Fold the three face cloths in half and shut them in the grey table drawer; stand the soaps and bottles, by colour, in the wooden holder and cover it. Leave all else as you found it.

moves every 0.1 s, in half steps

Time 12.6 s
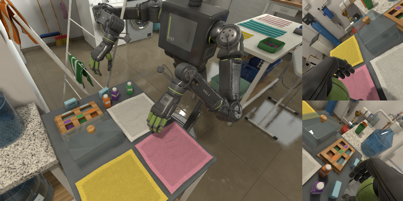C544 R450619423501600500431501428040t515519624i521574626m504574625r488575622l473577609e435581510 L516632358500600500570500571064t515492624i521414625m504414625r488413622l473411609e594629373

R492482450487482483500
R487470435479478479500
R478452421469474477500e500498490
R466436419461476480500e500492490
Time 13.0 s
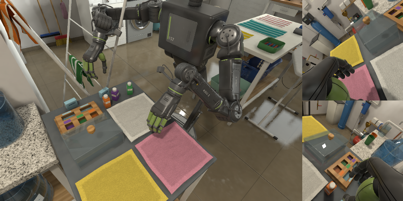C544 R447613408517598487444499417040t515519624i521574626m504574625r488575622l473577609e435581509 L516632358500600500570500571064t515492624i521414625m504414625r488413622l473411609e594629373

R457424426455482484500e500496492
R453424436455488488500e500500492
R458434454462494494500e500500494
R469450471474498497500e500500496
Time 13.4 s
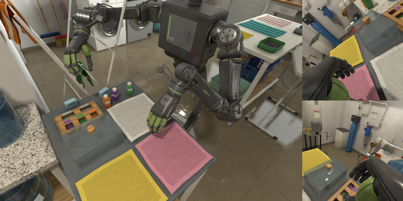C544 R438598393528587461451478415040t515519624i521574626m504575625r488575622l473577609e435581507 L516632358500600500570500571064t515492624i521414625m504414625r488413622l473411609e594629373

R485474489488500499500e500500498
hold
hold
hold
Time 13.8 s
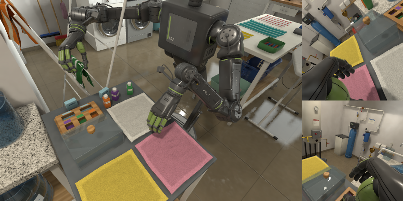C544 R436594391529585456451474417040t515519624i521574626m504575625r488575622l473577609e435580507 L516632358500600500570500571064t515492624i521414625m504414625r488413622l473411609e594629373

R502498502498500500500
R502498508494500496500
R503498520487500489500
R502498536477502481500
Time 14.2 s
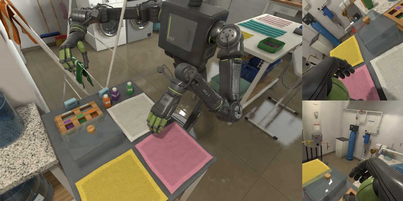C544 R436594393532582452450471418040t515519624i521574626m504575625r488575622l473577609e435582510 L516632358500600500570500571064t515492624i521414625m504414625r488413622l473411609e594629373

R496492552469504475500e514520581
R493482562465506474500e518510585
R489478563465510474500
R488478553471510479500
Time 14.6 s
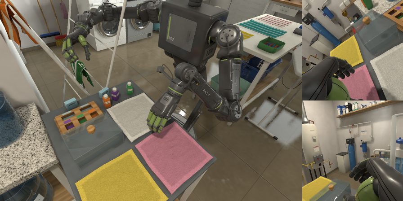C544 R434590406543557430439462431040t515519624i521574626m504575625r488575622l473577609e439585529 L516632359500600500570500571064t515492624i521414625m504414625r488413622l473411609e594630373

R492484536481508487500
R499490516492504494500
R502496504
R504498500500500500500
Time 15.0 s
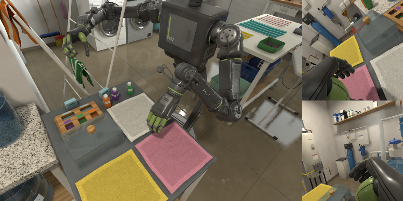C544 R433588409543551426435460435040t515519624i521574626m504575625r488575622l473577609e441585535 L516632358500600500570500571064t515492624i521414625m504414625r488413622l473411609e594630373

hold
hold
R502498504
R496500510500502504500
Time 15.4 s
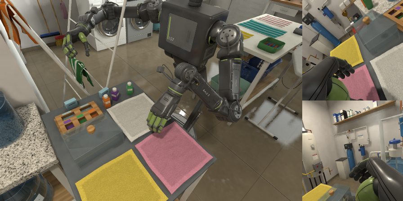C544 R433588410543551425435460435040t515519624i521574626m504575625r488575622l473577609e441585535 L516632358500600500570500571064t515492624i521414625m504414625r488413622l473411609e594630373

R491504522498506508500
R484508539497510514500e516480541
R481510557495512518500e522466551
R479510571495514522500
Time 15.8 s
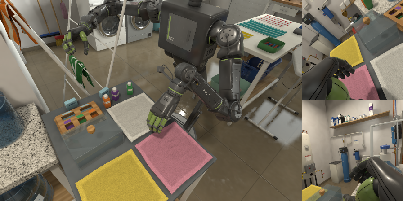C544 R429590417533553422435452441040t515519624i521574626m504575625r488575622l473577609e445580543 L516632358500600500570500571064t515492624i521414625m504414625r488413622l473411609e594629373

R482510581495516526500
R486510589495516528500
R494504592495516526500
R504498592495514526500e561450567
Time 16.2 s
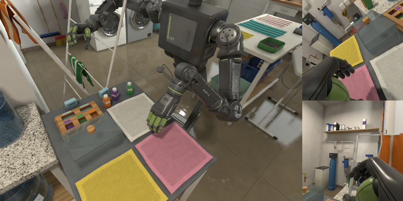C544 R424593439509554417440436452040t515519624i521574626m504575625r488575622l473577609e455571559 L516632359500600500570500571064t515492624i521414625m504414625r488413622l473411609e594629373

R512492588495512526500
R518488579493510522500
R519488569495508518500
R518488553497506516500
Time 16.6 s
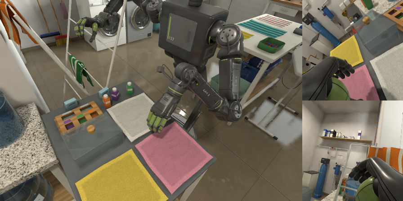C544 R426591454495551414447426458040t515519624i521574626m504575625r488575622l473577609e469560570 L516632359500600500570500571064t515492624i521414625m504414625r488413622l473411609e594629373

R518488537497504512500
R513492523498504506500
R506494510
hold
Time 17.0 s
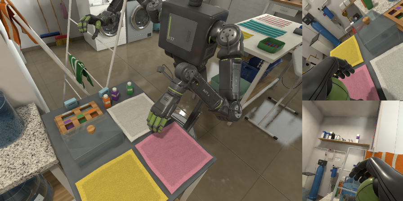C544 R428589460490550414451422461040t515519624i521574626m504575625r488575622l473577609e475557572 L516632359500600500570500571064t515492624i521414625m504414625r488413622l473411609e594629373

hold
hold
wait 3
R504498498
hold
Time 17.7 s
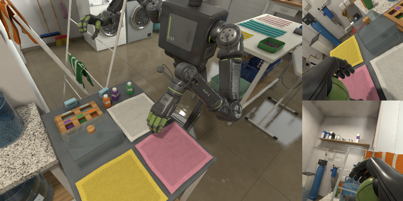C544 R428589460490550414450422461040t515519624i521574626m504575625r488575622l473577609e475557572 L516632359500600500570500571064t515492624i521414625m504414625r488413622l473411609e594629373

R504498498
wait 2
B499500500
B492501500
B480503500
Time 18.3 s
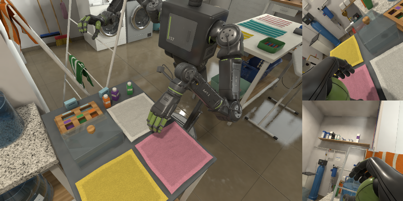C544 R428589460490550414450423461040t515519624i521574626m504575625r488575622l473577609e476557573 L516632359500600500570500571064t515492624i521414625m504414625r488413622l473411609e595629374

B467504500
R514492507498500502500 B456505500
R510494508 B448506500
B443507500
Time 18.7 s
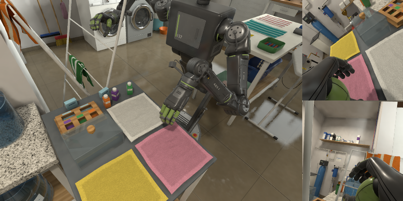C544 R441589470490550414451422461040t515519624i521574626m504575625r488575622l473577609e490556585 L529632368500600500570500571064t515492624i521414625m504414625r488413622l473411609e610629385

B440507500
B440507499
B444507499
B450506500
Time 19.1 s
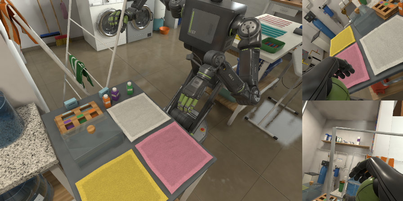C544 R464589489490549414451422461040t515519624i521574626m504575625r488575622l473577609e510557601 L551632387500600499571500571064t515492624i521414625m504414625r488413622l473411609e629629401

B457505500
B468504500
B480503500
B492501500
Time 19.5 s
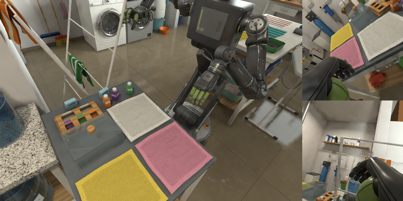C544 R476589498489549414451422462040t515519624i521574626m504575625r488575622l473577609e521557610 L564631397500600499571501571064t515492624i521414625m504414625r488413622l473411609e641629411

hold
hold
hold
hold
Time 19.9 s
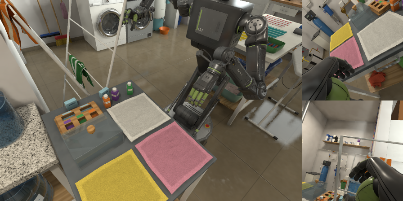C544 R475590497490550414450422461040t515519624i521574626m504575625r488575622l473577609e522557610 L562632396500600500571500571064t515492624i521414625m504414625r488413622l473411609e641629411

hold
hold
hold
hold
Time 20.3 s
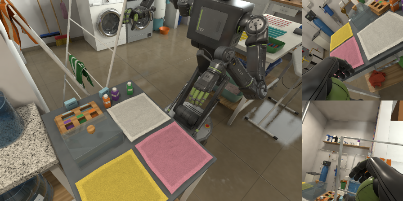C544 R476589498490549414451422461040t515519624i521574626m504575625r488575622l473577609e522557610 L563632396500600500571500571064t515492624i521414625m504414625r488413622l473411609e641629411

E502501
E518508
E548520
E581534
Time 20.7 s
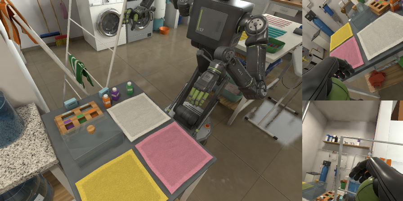C544 R475589498490549414451422461040t515519624i521574626m504575625r488575622l473577609e522557610 L563632396500600500571500571064t515492624i521414625m504414625r488413622l473411609e641629411

E604543
E609545
E595539
E564527
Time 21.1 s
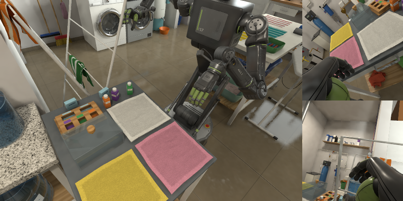C544 R475589498490549414451422461040t515519624i521574626m504575625r488575622l473577609e522557610 L563632396500600500571500571064t515492624i521414625m504414625r488413622l473411609e641629411

hold
hold
hold
hold
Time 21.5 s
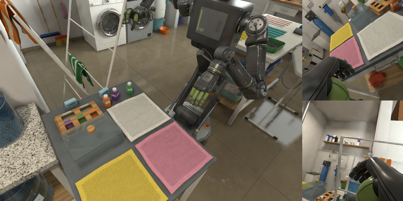C544 R475589498490549414451422461040t515519624i521574626m504575625r488575622l473577609e522557610 L563632396500600500571500571064t515492624i521414625m504414625r488413622l473411609e641629411

hold
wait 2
B500504499
B501513497
B501524495
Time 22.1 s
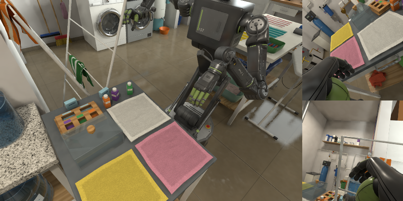C544 R477590497489549414450422462040t515519624i521574626m504575625r488575622l473577609e524557609 L564632395501600499571500570064t515492624i521414625m504414625r488413622l473411609e642629409

B502535493
B502544491
B503552489
B503558488
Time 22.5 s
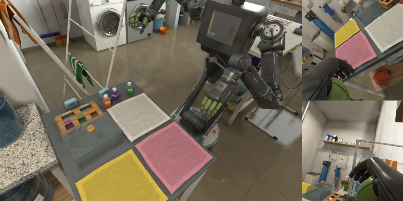C544 R491589484487549414449422463040t515519624i521574626m504575625r488575622l473577609e539557597 L575632380500600500573500568064t515492624i521414625m504414625r488413622l473411609e653629395

B503561487
B503562487
B503563486
B503562487
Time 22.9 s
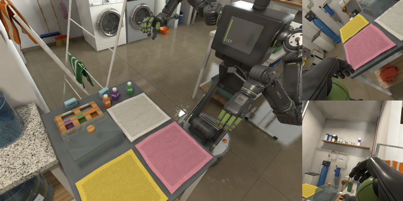C544 R508589469483549415448422465040t515519624i521574626m504575625r488575622l473577609e560557580 L588632361500600500576500565064t515492624i521414625m504414625r488413622l473411609e665629373

B503559488
B503554489
B503547490
B502538492
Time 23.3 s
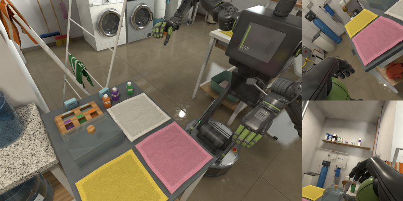C544 R521589456480550415447422467040t515519624i521574626m504575625r488575622l473577609e579557563 L598632346500600500578500563064t515492624i521414625m504414625r488413622l473411609e676629353

B501527494
B501518496
hold
hold
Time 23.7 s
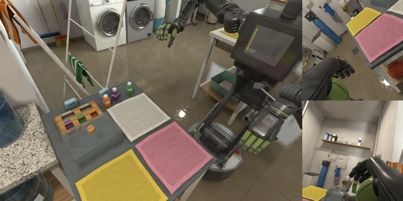C544 R526589451479550416447422467040t515519624i521574626m504575625r488575622l473577609e585557557 L601632340500600500578500562064t515492624i521414625m504414625r488413622l473411609e680629345

hold
hold
hold
hold
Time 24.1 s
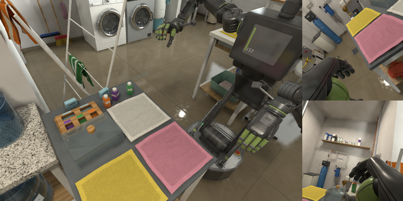C544 R525589452480549416446422467040t515519624i521574626m504575625r488575622l473577609e585557558 L601632341500600500578500562064t515492624i521414625m504414625r488413622l473411609e680629346

hold
hold
hold
hold
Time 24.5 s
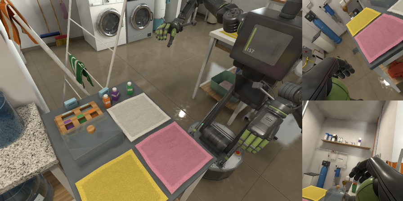C544 R525589451480549416446422467040t515519624i521574626m504575625r488575622l473577609e585557558 L601632340500600500578500562064t515492624i521414625m504414625r488413622l473411609e680629346

R504498497
R504500491501498503500
R504504482502494505500
R506508474504492506500
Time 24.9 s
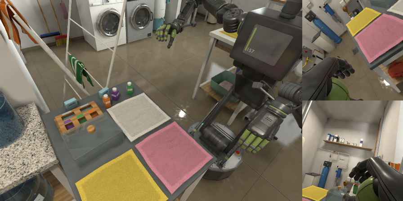C544 R526590449481550415449421465040t515519624i521574626m504575625r488575622l473577609e583558557 L601632340500600500578500562064t515492624i521414625m504414625r488413622l473411609e680629346

R507512468503490508500e467510486
R509518460502486510500e458514481
R512520453503484513500e453524477
R516522445502482514500e452530476
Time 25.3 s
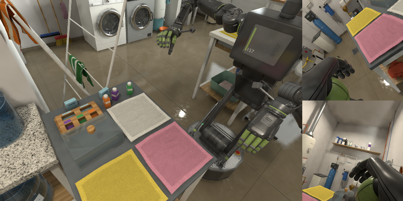C544 R527594441485550415458419460040t515519624i521574626m504575625r488575622l473577609e575562553 L601632340500600500578500562064t515492624i521414625m504414625r488413622l473411609e680629346

R520524443500482513500
R521530439497482514500
R526530435494482517500
R529530434492484516500
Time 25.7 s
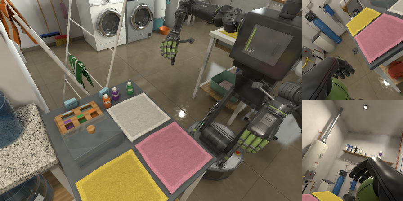C544 R532601428492547412474414456040t515519624i521574626m504575625r488575622l473577609e563572546 L601632340500600500578500562064t515492624i521414625m504414625r488413622l473411609e680629346

R533532434490486515500e463576457
R535534435487488516500e473592455
R532536440486492515500e485598454
R530532444482496513500e496600453
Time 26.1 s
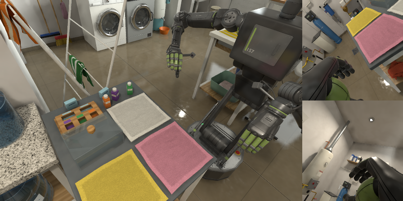C544 R539609411494536407489407464040t515519624i521574626m504575625r488575622l473577609e557591536 L601632340500600500578500562064t515492624i521414625m504414625r488413622l473411609e680629346

R530534448481502511500e510604453
R528536453481506511500e525608454
R522540460482512509500e542610456
R519544467484518505500e556606459
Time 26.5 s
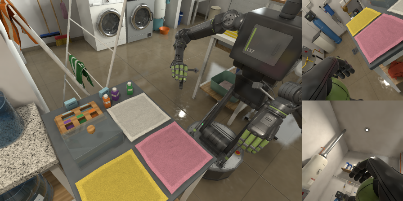C544 R543616402488524404494403476040t515519624i521574626m504575625r488575622l473577609e563615526 L601632340500600500578500562064t515492624i521414625m504414625r488413622l473411609e680629346

R514546476487522504500e568598462
R510552485489524504500e580592464
R506558492493528501500e590580467
R504564500496530498500e599570467
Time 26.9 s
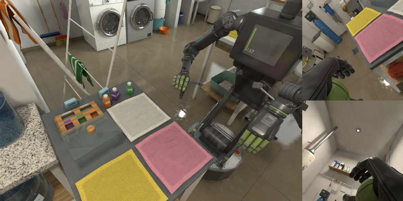C544 R545628399470516406492401486040t515519624i521574626m504575625r488575622l473577609e579634519 L601632340500600500578500562064t515492624i521414625m504414625r488413622l473411609e680629346

R505570507499532497500e605560470
R508574515503532495500e607548473
R510576521507532495500e606538475
R512574526510532494500e601526477 L502498501
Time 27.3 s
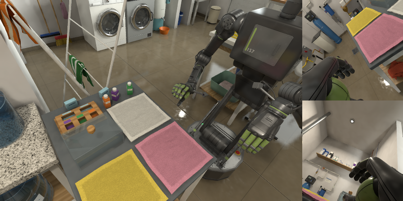C544 R545646403447520418485402486040t515519624i521574626m504575625r488575622l473577609e602645513 L601632340500600500578500562064t515492624i521414625m504414625r488413622l473411609e680629346

R515576528513530493500e597518477
R518572531513526491500e591510478
R521566530513524491500e580504482
R521560530513520493500e570498481
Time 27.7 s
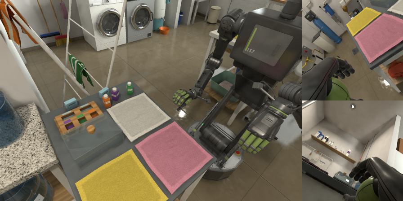C544 R549663410434531432476405480040t515519624i521574626m504575625r488575622l473577609e622648508 L601632340500600500578500562064t515492624i521414625m504414625r488413622l473411609e680630346

R520554528513518493500
R520546523513514493500
R517534520509510496500
R513526515506508496500e531496491
